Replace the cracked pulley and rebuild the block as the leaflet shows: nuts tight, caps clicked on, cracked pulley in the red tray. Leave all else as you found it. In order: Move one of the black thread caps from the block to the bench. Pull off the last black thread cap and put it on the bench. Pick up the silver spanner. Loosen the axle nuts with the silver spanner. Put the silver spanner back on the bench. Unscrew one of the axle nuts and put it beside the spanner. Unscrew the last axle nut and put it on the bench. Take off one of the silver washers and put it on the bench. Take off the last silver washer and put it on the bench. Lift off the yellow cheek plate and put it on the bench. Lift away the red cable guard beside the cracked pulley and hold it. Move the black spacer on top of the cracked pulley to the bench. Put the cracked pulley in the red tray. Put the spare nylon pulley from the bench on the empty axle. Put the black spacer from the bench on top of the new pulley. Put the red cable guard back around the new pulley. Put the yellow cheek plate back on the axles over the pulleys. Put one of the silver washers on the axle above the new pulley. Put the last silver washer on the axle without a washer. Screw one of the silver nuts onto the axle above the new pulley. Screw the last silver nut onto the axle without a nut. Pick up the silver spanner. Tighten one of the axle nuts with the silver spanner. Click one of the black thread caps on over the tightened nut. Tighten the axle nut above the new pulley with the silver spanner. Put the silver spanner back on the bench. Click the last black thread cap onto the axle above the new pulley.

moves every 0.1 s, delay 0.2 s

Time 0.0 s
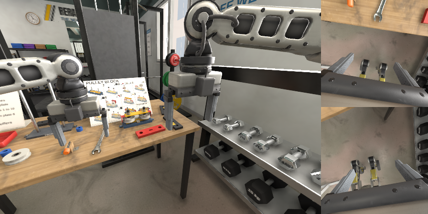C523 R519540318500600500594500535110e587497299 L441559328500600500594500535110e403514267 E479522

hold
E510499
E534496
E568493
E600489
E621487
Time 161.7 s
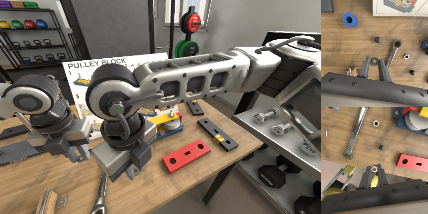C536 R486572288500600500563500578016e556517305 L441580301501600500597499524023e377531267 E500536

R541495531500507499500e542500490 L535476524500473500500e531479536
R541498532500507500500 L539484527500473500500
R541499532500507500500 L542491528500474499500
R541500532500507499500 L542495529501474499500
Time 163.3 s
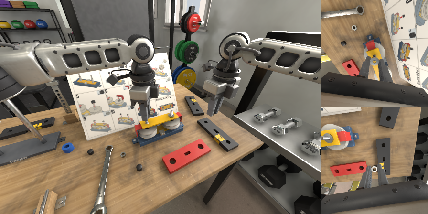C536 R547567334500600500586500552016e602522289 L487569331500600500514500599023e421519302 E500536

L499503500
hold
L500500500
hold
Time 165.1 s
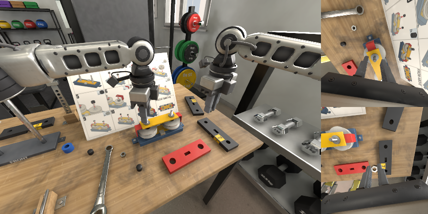C536 R542563335500600500584500555016e599521290 L486567331500600500517500599031e421519302 E500536

R451500510501492500500 L471488470500517500500e467495484
R453503510501492500500 L469505468500517500500
R459507509500493500500 L471519469499516500500
R472511506500494500500 L477533475499516500500
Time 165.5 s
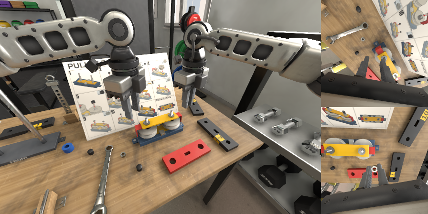C536 R519562340500600500575500566016e578519301 L475559319500600501543499590031e408515295 E500536

R484513503501496500500 L484541483499516500500
R493511502501498501500 L491541490499514501500
R498508501 L495536495500512501500
R500506500 L498527498500509500500
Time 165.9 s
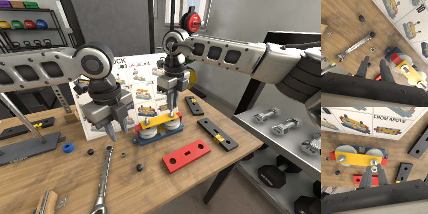C536 R510567342500600500571500570016e571520303 L468572311500600500561500580031e399522291 E500536

R500505500 L499518499500506500500
R500505500 L500509500500503500500
R501505500
R500504500 L500500500
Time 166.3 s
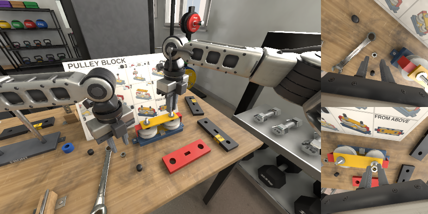C536 R510569342500600500571500571016e571522304 L467583310500600500570500571031e397528291 E500536

R500502500
hold
L500500500
R500501500 L500502500
R500505500 L500514500500502500500e499504500
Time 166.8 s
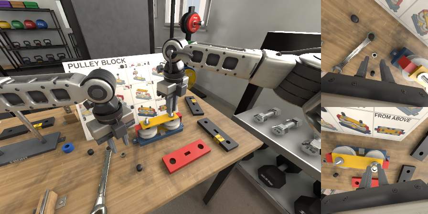C536 R510571342500600500571500571016e571523304 L467583310500600500570500571031e397528291 E500536

R500509500500504500500 L500526500500503500500e501507501
R500508500500525500500e500499500 L500527500e500511501
R500503500500547500500e500495499 L500521500e499511502
R500501500500556500500 L499512500
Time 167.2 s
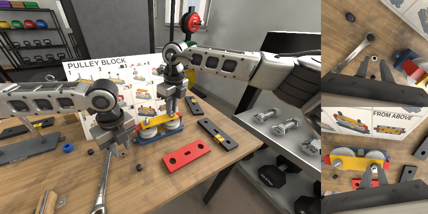C536 R510573342500600500576500565016e571523304 L467590310500600500572500570031e397530291 E500536

R500501500500558500500 L500504500500500500470
R499501500500559500500
R499501500500559500500
R499501500500559500500
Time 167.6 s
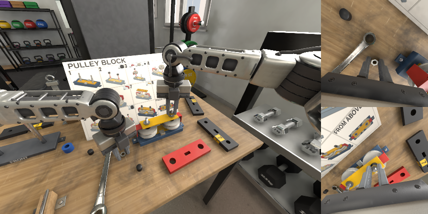C536 R510573342500600500599500487016e571522304 L467595310500600500572500570016e397533291 E500536

R499501500500559501500e500494499
R499501500500558501500
R499501500500558500500
R499501500500559500500
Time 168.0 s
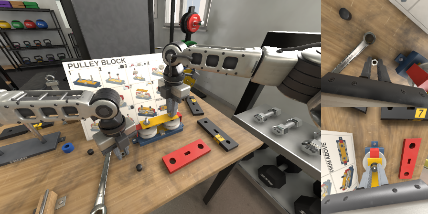C536 R510573342500600500553500415016e571520303 L467595310500600500572500570016e397533291 E500536

R499501500500559500500
R499501500500559500500
R499501501500559500500
R499501501500558500500e498491498
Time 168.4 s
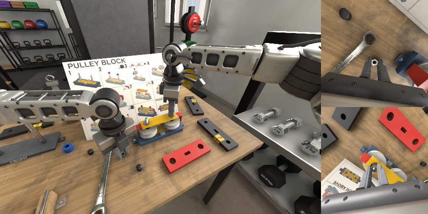C536 R511573342500600500457500410016e571518303 L467595310500600500572500570016e397533291 E500536

R499501501501558500500
R499501501501559500500
R499501501500559500500
R499501501500559500500
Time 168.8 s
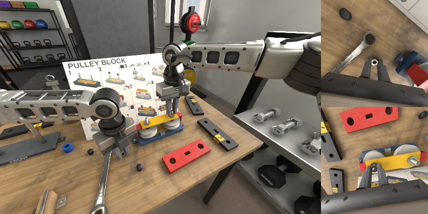C536 R510573342500600500403500475016e570514302 L467594310500600500572500570016e397533291 E500536

R499501501501559500500
R499501501500559500500
R499501501500559500500
R499501501500559500500
